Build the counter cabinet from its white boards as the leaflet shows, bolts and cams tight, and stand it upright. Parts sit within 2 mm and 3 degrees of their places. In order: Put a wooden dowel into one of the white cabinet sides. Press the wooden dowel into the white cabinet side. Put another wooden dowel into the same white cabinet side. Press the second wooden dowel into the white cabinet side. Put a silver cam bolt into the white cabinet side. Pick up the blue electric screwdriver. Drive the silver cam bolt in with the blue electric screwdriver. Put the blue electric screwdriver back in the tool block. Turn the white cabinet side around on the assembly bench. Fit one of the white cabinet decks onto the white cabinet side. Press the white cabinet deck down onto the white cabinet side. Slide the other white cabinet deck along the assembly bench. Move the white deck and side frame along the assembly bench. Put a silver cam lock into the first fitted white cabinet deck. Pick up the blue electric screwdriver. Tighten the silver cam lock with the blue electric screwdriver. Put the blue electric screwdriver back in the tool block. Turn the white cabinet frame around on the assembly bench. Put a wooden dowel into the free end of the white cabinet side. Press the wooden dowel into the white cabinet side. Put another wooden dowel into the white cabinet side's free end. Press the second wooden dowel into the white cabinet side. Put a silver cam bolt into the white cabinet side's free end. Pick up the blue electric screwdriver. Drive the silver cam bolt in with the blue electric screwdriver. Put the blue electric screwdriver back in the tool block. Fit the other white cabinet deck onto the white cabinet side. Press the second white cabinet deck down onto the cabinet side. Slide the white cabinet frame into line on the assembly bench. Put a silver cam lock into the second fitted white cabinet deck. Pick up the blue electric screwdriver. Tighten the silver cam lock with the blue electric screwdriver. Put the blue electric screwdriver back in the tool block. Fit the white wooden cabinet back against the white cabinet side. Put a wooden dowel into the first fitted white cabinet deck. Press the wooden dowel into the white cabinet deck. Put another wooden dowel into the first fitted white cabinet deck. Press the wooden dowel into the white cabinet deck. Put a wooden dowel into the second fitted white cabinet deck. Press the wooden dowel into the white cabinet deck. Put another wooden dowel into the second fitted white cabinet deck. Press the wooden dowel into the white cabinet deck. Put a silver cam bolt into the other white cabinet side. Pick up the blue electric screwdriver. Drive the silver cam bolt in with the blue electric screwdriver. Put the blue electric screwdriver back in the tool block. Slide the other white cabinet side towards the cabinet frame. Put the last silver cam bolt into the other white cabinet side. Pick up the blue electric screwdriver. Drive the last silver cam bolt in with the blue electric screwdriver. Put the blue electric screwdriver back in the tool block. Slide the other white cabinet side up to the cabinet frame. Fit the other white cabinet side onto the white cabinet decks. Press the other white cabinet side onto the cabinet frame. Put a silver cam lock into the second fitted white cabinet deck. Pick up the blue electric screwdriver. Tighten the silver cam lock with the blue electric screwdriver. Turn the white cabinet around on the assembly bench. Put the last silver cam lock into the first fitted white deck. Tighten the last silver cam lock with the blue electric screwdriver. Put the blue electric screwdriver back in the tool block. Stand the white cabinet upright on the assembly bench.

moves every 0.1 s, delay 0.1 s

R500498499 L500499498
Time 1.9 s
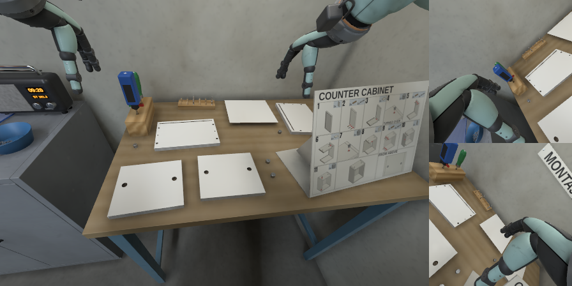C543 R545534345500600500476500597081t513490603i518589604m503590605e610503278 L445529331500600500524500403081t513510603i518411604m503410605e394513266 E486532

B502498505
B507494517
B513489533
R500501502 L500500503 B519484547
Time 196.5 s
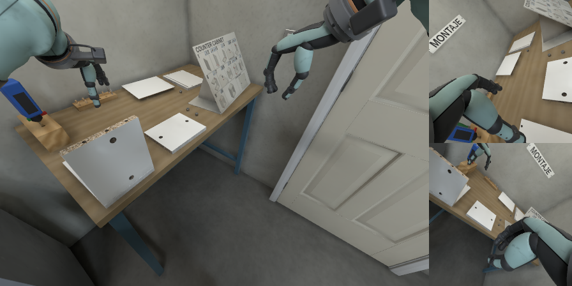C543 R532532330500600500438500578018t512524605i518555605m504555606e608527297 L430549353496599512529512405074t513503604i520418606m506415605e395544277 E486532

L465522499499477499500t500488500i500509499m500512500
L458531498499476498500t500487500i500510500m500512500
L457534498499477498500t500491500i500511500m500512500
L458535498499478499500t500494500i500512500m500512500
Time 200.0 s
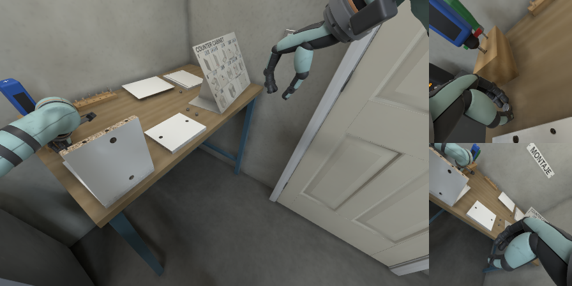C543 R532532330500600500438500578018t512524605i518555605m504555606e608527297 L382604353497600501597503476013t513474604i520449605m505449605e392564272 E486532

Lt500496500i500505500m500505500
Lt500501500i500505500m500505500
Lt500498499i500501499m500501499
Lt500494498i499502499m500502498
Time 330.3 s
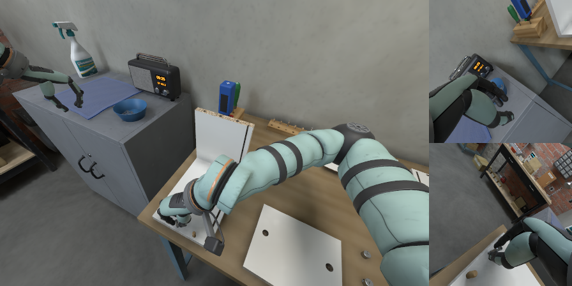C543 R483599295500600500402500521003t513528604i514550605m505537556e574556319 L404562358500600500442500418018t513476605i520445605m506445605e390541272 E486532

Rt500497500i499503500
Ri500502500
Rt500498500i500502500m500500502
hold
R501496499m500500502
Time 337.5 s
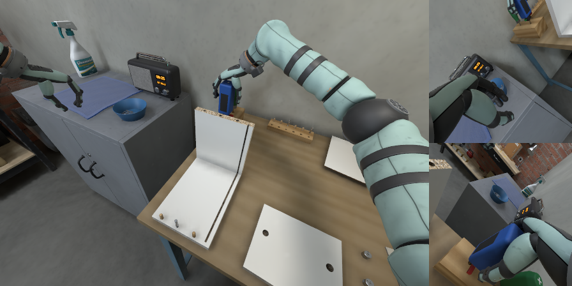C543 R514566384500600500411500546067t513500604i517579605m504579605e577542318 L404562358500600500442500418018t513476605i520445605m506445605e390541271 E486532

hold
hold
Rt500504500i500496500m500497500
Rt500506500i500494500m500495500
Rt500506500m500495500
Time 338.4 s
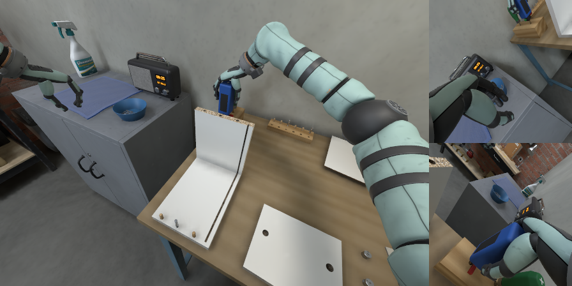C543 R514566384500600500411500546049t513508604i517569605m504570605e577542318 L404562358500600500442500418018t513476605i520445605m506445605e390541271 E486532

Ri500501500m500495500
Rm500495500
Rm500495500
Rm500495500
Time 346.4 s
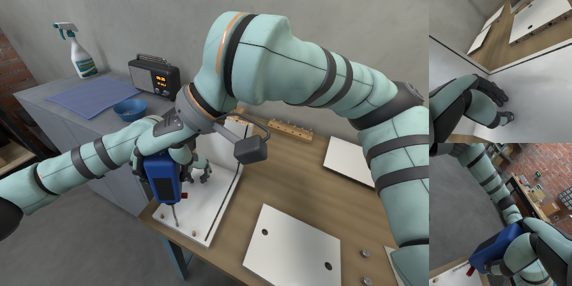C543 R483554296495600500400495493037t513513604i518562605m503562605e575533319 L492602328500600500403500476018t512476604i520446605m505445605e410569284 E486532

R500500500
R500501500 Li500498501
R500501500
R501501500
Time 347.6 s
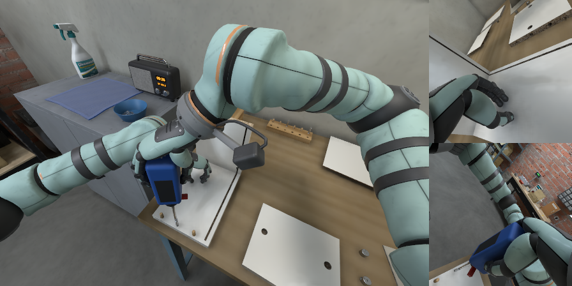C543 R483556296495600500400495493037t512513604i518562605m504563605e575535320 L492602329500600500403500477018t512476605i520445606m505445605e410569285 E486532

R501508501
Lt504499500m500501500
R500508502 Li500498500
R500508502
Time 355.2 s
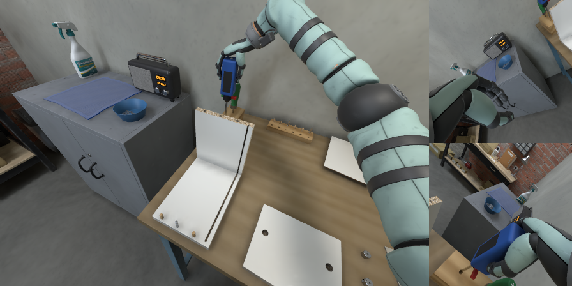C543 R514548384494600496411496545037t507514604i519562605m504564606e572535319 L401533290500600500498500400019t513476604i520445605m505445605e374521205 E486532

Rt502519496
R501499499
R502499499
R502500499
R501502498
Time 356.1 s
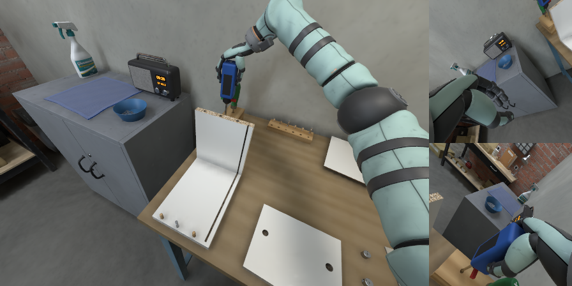C543 R514551384494600496411496545037t507514604i519562605m504564606e573536319 L401533290500600500498500400019t513476604i520445605m505445605e374521205 E486532

hold
hold
hold
R501507499
R501516499
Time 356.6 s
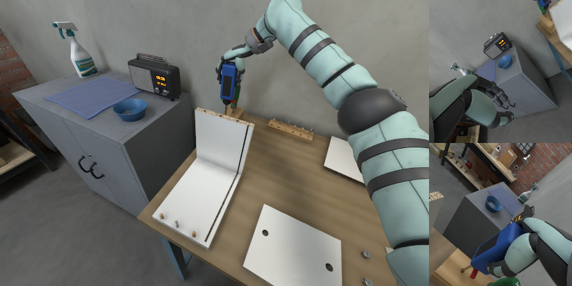C543 R514552384494600496411496545037t507514604i519562605m504564606e573538319 L401533290500600500498500400019t513476604i520445605m505445605e374521205 E486532

R501520498
R502529500t506519497i499488498
R502537504
R501528505
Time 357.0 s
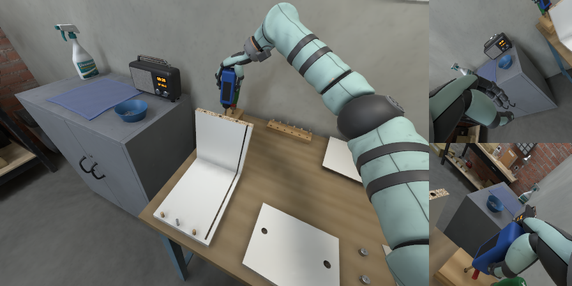C543 R514561385494600497411496545037t507514604i518562605m504564605e575544321 L401534291500600500498500400019t513476604i520445605m505445605e374521207 E486532

R501510499
Rt502520496i499488497
R501496494
hold
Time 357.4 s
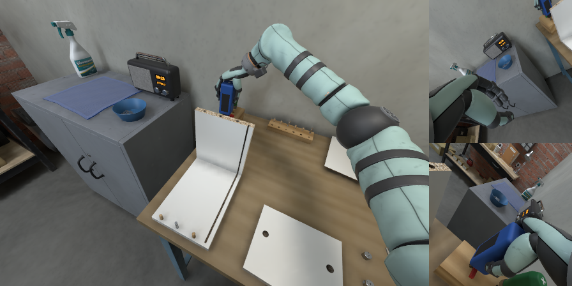C543 R514566384494600497411496545037t509513604i518562605m504564605e577545319 L401533290500600500498500400019t513476604i520445605m505445605e374521204 E486532

hold
R501499500t502515498i500491498m500493498
Rt500505500i500497500m500498500
Rt500499500i500501500m500501500
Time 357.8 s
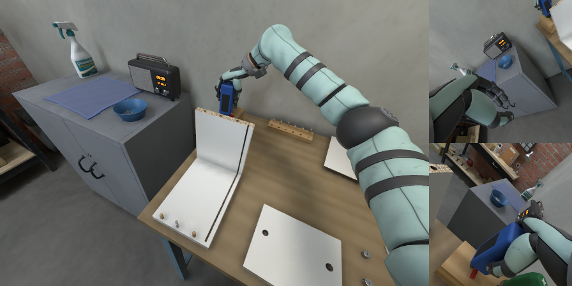C543 R514566384494600496411496545037t509513604i518562605m504564606e577545319 L401534290500600500498500400019t513476604i520445605m505445605e374521205 E486532

Rt500499500i500501500m500501500
Rt500498500i500502500m500502500
Rt500498500i500502500m500502500
Rt501495500i500507500m500505500
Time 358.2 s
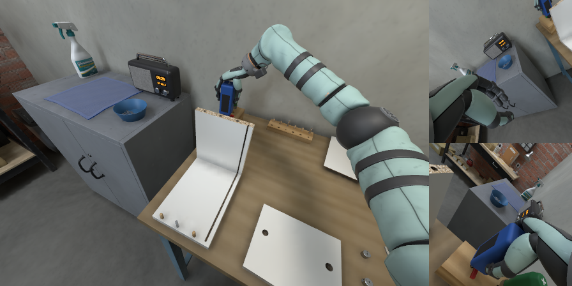C543 R514566384494600496411496545043t508511604i518565606m503566606e577545319 L401533290500600500498500400019t513476604i520445605m505445605e374521205 E486532

Rt503489500i500513499m500510499
hold
Rt503494500i500507499
Rt502499500i500502500
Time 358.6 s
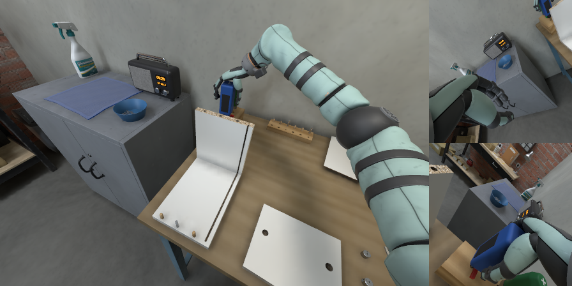C543 R514566384494600496411496545063t511501604i518577605m503576605e577545319 L401533290500600500498500400019t513476604i520445605m505445605e374521205 E486532

Rm500501500
hold
Ri500499500
R501496499
R501486499
R500475498
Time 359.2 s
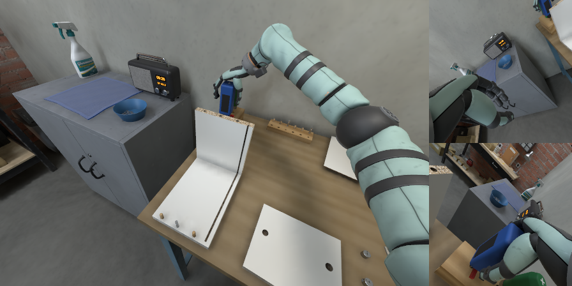C543 R514563384494600496411496545062t512502604i518576605m503576605e576544319 L401533290500600500498500400019t513476604i520445605m505445605e374521205 E486532

R500469498
R501469499
R501469499
R501471498
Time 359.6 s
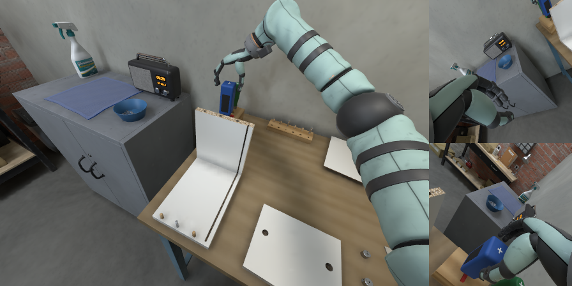C543 R514551384494600496411496545062t512502604i518576605m503576605e572537320 L401533290500600500498500400019t513476604i520445605m505445605e374521205 E486532

R501481498
hold
hold
hold
hold
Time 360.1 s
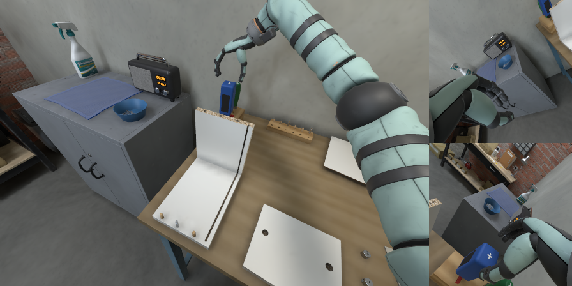C543 R514546384494600496411496545062t512502604i518576605m503576605e571534319 L401533290500600500498500400019t513476604i520445605m505445605e374521205 E486532

hold
R501499499
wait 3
B499504496
B497512490
B494520482
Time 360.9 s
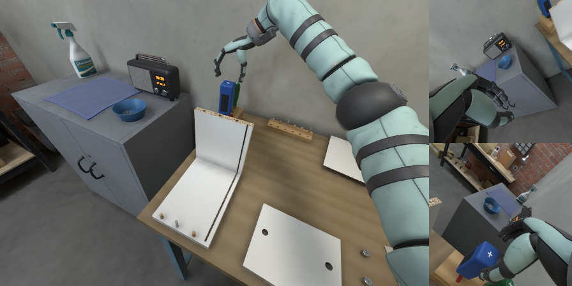C543 R514547384493600496411496545062t512502604i518576605m503576605e569534319 L401533290500600500498500400019t513476604i520445605m505445605e373521204 E486532

B491528475
B489536469
B488543463
B487549457
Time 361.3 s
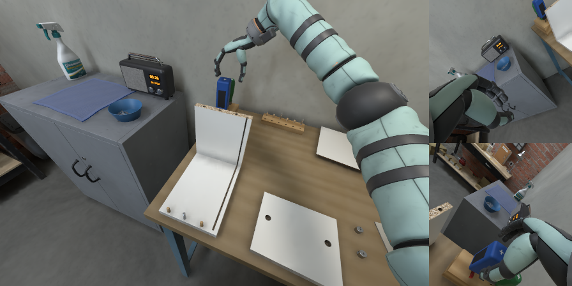C543 R514546384494600497411496545062t512502604i518576605m503576605e570534319 L401533290500600500498500400019t513476604i520445605m505445605e373521205 E486532

B485554452
B484559448
B484563445
B483566443
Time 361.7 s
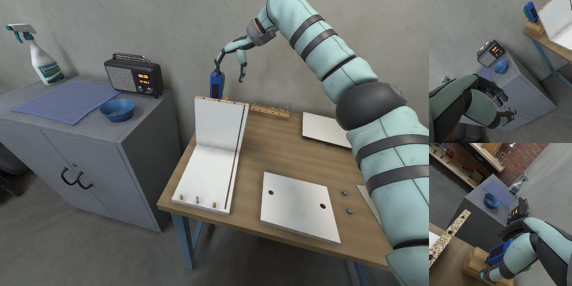C543 R514546384493600496411496545062t512502604i518576605m503576605e570534319 L401533290500600500498500400019t513476604i520445605m505445605e373521205 E486532

B482567442
B482567441
B483567442
B484565443
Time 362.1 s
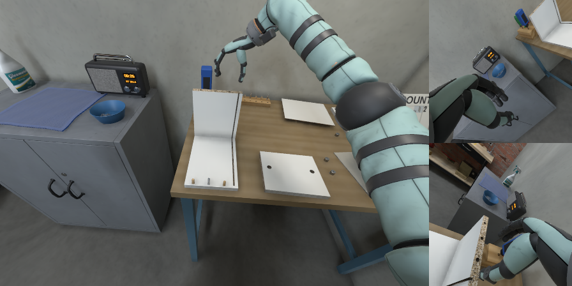C543 R514546384494600497411496545062t512502604i518576605m503576605e570534320 L401533290500600500498500400019t513476604i520445605m505445605e374521206 E486532

B484563445
B484559449
B485553453
B487548458
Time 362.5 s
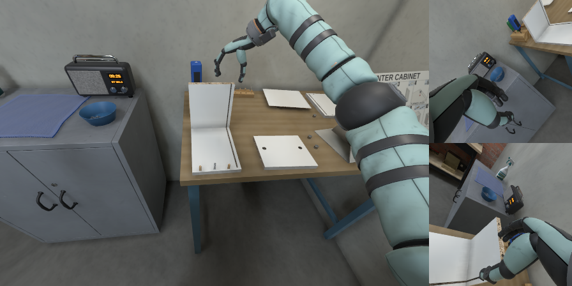C543 R514546384494600497411496545062t512502604i518576605m503576605e571534320 L401534290500600500498500400019t513476604i520445605m505445605e375521206 E486532

B489542463
B490535469
B492527476
B494519483
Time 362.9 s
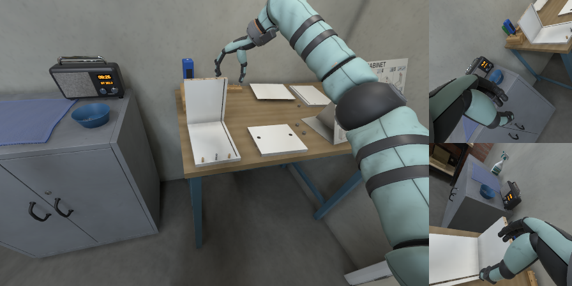C543 R514546384494600496411496545062t512502604i518576605m503576605e571534320 L401534290500600500498500400019t513476604i520445605m505445605e375521206 E486532

B497511490
hold
hold
hold
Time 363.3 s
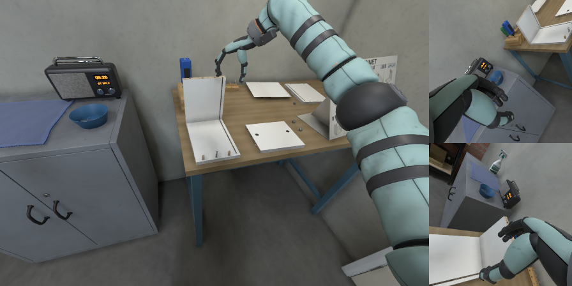C543 R514546384494600496411496545062t512502604i518576605m503576605e571534320 L401534290500600500498500400019t513476604i520445605m505445605e374521206 E486532

hold
hold
hold
hold
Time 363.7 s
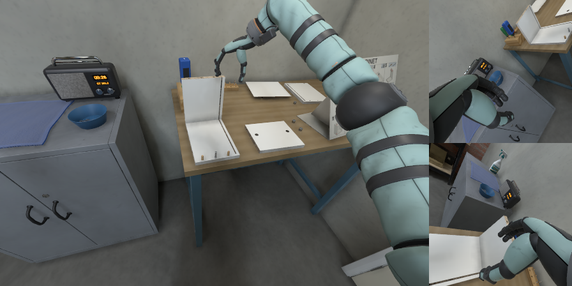C543 R514546384494600497411496545062t512502604i518576605m503576605e571534320 L401533290500600500498500400019t513476604i520445605m505445605e374521205 E486532

hold
R504498500499507500500t500503500i500497500m500498500
R508498500499514500500t500509500i500491500m500493500
R515501500498521500500t500513500i500486500m500488500
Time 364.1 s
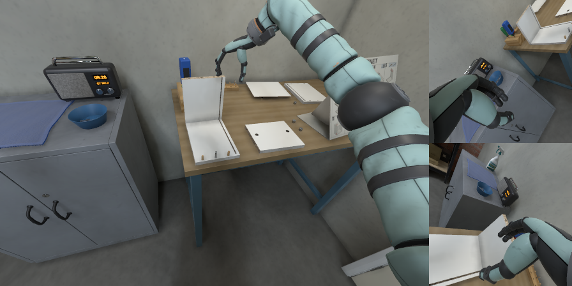C543 R515546384494600496416497554057t512504604i518573605m503575605e573534319 L401534290500600500498500400019t513476604i520445605m505445605e374521205 E486532

R523506501497526500500t500513500i500487500m500488500
R528511502497529500500t500512500i500488500m500488500
R531515503498529499500t500510500i500496500m500489500
R533517504497529499500t500507500i500496500m500495500
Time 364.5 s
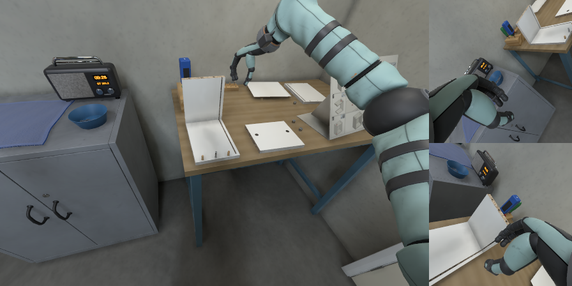C543 R526551386492600495445500584028t512519604i518559605m503560605e585535315 L401533290500600500498500400019t513476604i520445605m505445605e374521205 E486532

R534519504497529499500t500502500i500497500m500496500
R534520504497529499500t500498500i499500500m500499500
R535520504497529500500t501504499i500497499m500497499
R536521504497529500500t500501500i500499500m500499500
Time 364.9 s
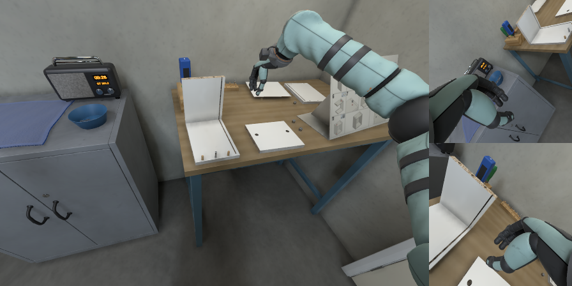C543 R541561388491599494486505599024t513521604i517558605m503556605e594535311 L401533290500600500498500400019t513476604i520445605m505445605e374521205 E486532

R536522503498528499500t501505499i500497499m500499499
R536523504497528499500t501511497i500493498m500497499
R536523504497529499500t500500501i500500501m500500501
R535524504497529499500t500502500i500500501m500499500
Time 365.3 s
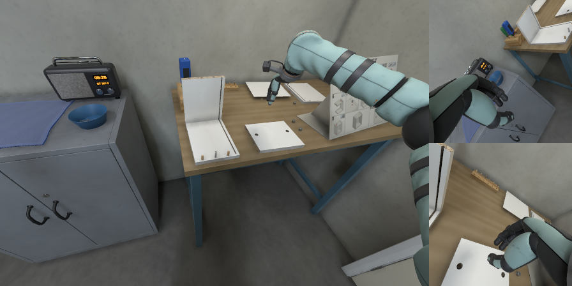C543 R557571390489599494529509595012t514529603i518552604m504554604e598537309 L401533290500600500498500400019t513476604i520445605m505445605e374521205 E486532

R535524504497529499500t500507498i500496499m500497499
R534524504497529499500t500497500i500501500m500501500
R533524503498529499500t499495501
R532524503498529499500
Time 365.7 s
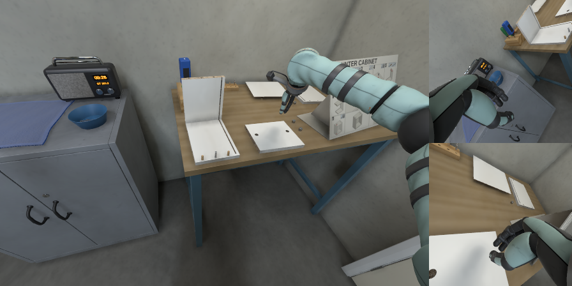C543 R572583392487599495567512573015t513527603i518554605m503554605e597539310 L401533290500600500498500400019t513476604i520445605m505445605e374521205 E486532

R531524503497529499500
R528524503497529499500
R524523502498527498500
R516519501498523498500
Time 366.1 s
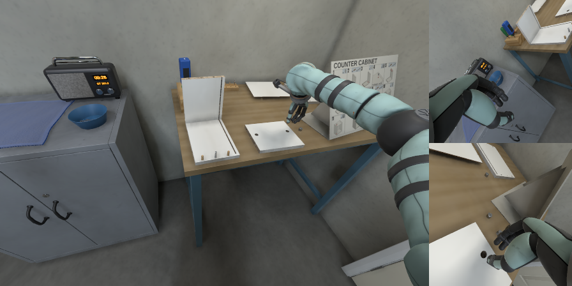C543 R584594394487599496592514537020t512523604i518555605m503555605e590544314 L401533290500600500498500400019t513476604i520445605m505445605e374521205 E486532

R509514500498517499500
R503506499499509500500
R500501498
hold
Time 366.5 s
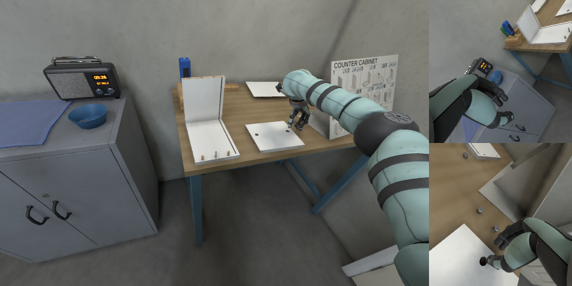C543 R587598394486599497597514521020t512523604i518555605m503556605e585547316 L401533290500600500498500400019t513476604i520445605m505445605e374521205 E486532

hold
hold
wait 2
R499498499
hold
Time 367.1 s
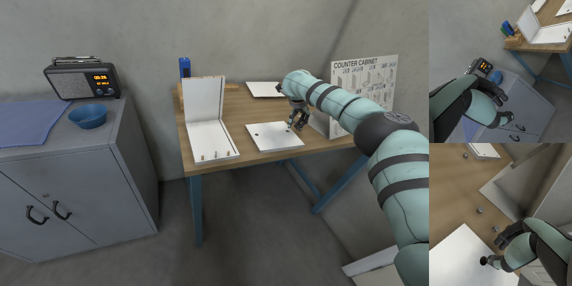C543 R586598394486599497597514521020t512523604i518555605m503556605e585547317 L401533290500600500498500400019t513476604i520445605m505445605e374521205 E486532

hold
hold
R500505498
R501510497
R501511498
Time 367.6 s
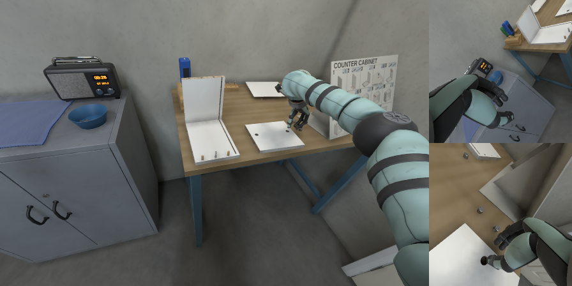C543 R586600394486599496597514522020t512523604i518555605m503556605e585548317 L401533290500600500498500400019t513476604i520445605m505445605e374521205 E486532

R500509498
R500508498
R500507499
hold
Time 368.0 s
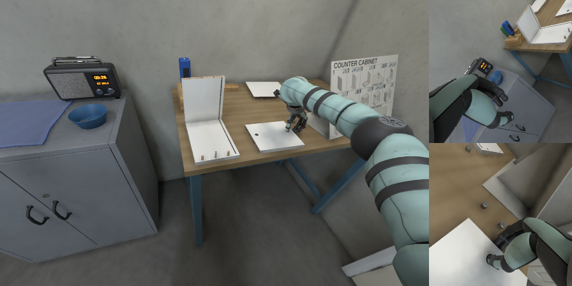C543 R586604394486599497597514522020t512523604i518555605m503556605e585550317 L401533290500600500498500400019t513476604i520445605m505445605e374521205 E486532

R501500498
hold
hold
hold
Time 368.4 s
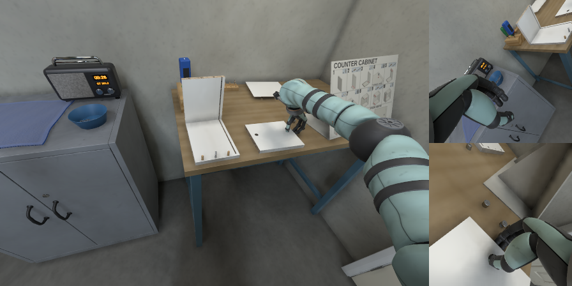C543 R586605394486599497597514522020t512523604i518555605m503556605e585550317 L401533290500600500498500400019t513476604i520445605m505445605e374521205 E486532

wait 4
Rt500505500i500496500m500496500
hold
R500498498m500495500
Rt500499500i500496500m500495500
Rt501505498i500497499m500499499
Rt502517494i499491497m500496498
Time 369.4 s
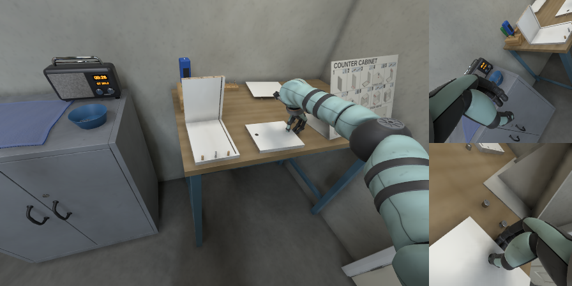C543 R586605394486599497597514522014t512525605i518551605m503551605e585550316 L401533290500600500498500400019t513476604i520445605m505445605e374521205 E486532

Rt503528488i499486494m500494496
Rt503529487i499484493m500492496
Ri499483493m501491496
hold
hold
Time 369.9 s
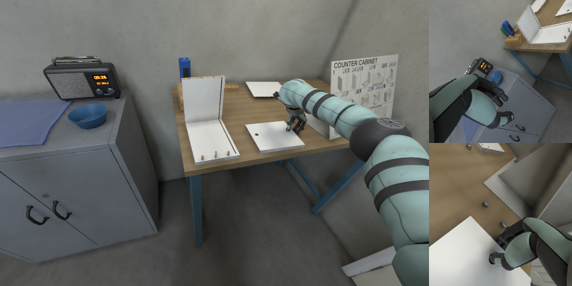C543 R586605394487599497597514522010t513528604i516550604m504551604e585550316 L401533290500600500498500400019t513476604i520445605m505445605e374521205 E486532

Rt502524490i502488495m500492497
R500494498501500498500t502525488i502487494m500491496e497495501
R499488498502499494500t502526488
R498480498503498490500i500486494
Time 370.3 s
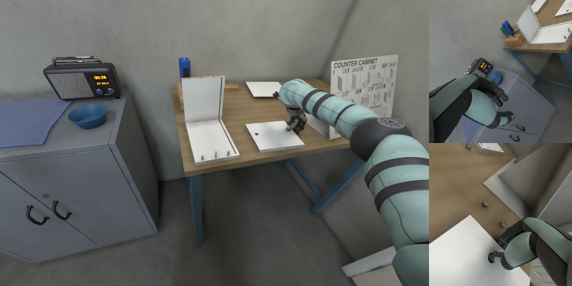C543 R586604394490599498597511522009t514529604i517549604m504551605e585548316 L401534290500600500498500400019t513476604i520445605m505445605e374521205 E486532

R498475497504498487500
R497471497504497484500
R497471497504495483500
R497473497505493484500
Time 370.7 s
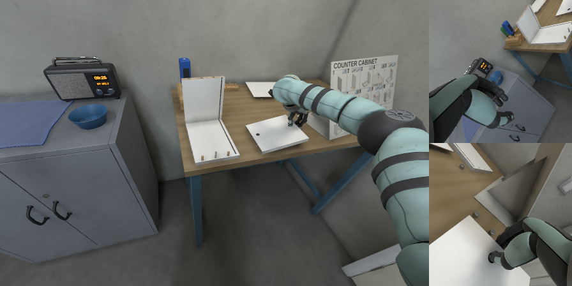C543 R586594394512599503596488526009t513529604i517549604m504552605e586543316 L401534290500600500498500400019t513476604i520445605m505445605e374521205 E486532

R497474497506492485500
R498475496506492485500
R498477496506491485500
R499480496506490486500
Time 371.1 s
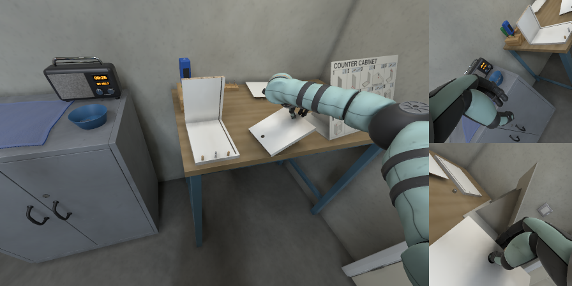C543 R586584393534593515586463535009t513528604i517548604m504551605e589539314 L401534290500600500498500400019t513476604i520445605m505445605e374521205 E486532

R499481496506489487500
R499482496506488488500
R499483496507488489500
R499485496508487490500
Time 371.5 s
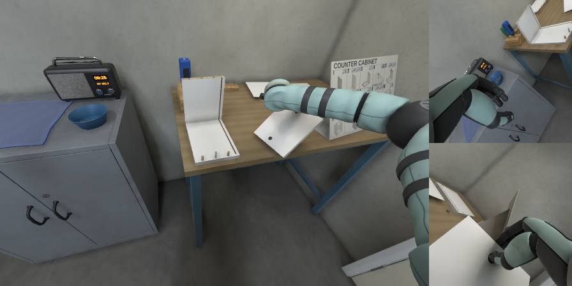C543 R585576393548582531569443544009t513528604i517548604m504551605e595537311 L401534290500600500498500400019t513476604i520445605m505445605e374521205 E486532

R500487496508487490500
R501488496508487491500
R501488496508486491500e514494489
R501489495508486492500
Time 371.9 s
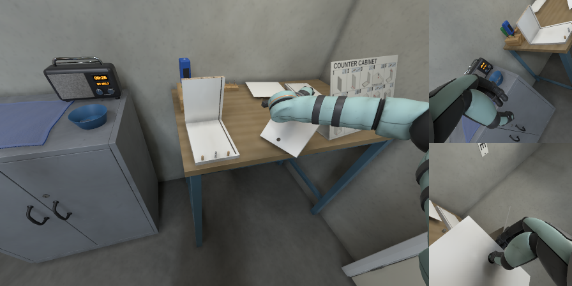C543 R585571392552569551550427547009t513528604i517548604m504551605e602535306 L401534290500600500498500400019t513476604i520445605m505445605e374521205 E486532

R501491495508485493500t500527487i499487494
R502492496509485494500
R502493496510485494500
R502493496509485495500
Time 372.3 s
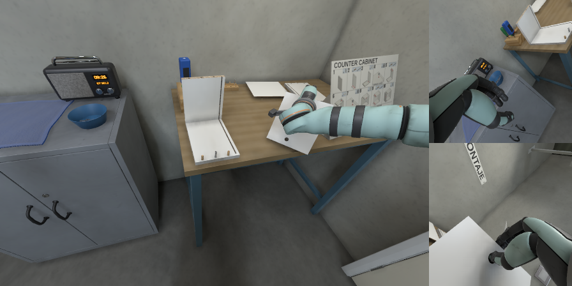C543 R586567392545555571531416546009t513529604i516548604m504551605e609534299 L401533290500600500498500400019t513476604i520445605m505445605e374521205 E486532

R502492497509484495500
R502487497509486496500
R502476497507489497500
R501471497504493498500e506489489
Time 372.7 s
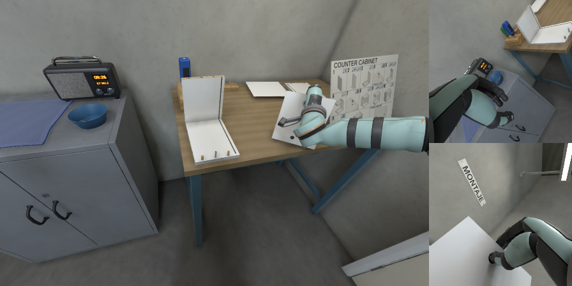C543 R586562391531542585515409539009t513529604i516548604m504551604e614533293 L401533290500600500498500400019t513476604i520445605m505445605e374521205 E486532

R500473498502497499500
R499480498
R500490499
hold
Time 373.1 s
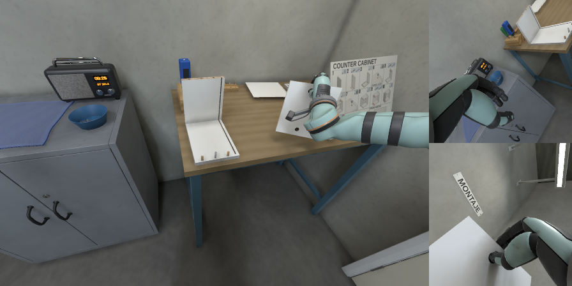C543 R586554391528539588512408537009t513529604i516548604m504551604e615530291 L401534290500600500498500400019t513476604i520445605m505445605e374521205 E486532

hold
hold
R492492493502497500500
R482488488503493500500
